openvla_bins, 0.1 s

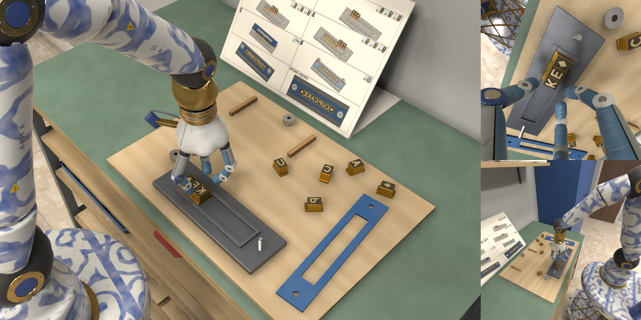R -59 27 944, 5 68 73, 74 -52 43, 34, tips 0 -44 147, 13 8 147, -14 8 146. Base. Camera 778, -2 -69 -72

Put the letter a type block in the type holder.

146 123 129 129 131 133 61 128 128 128 128 128 128 128 128 128 128 128 128
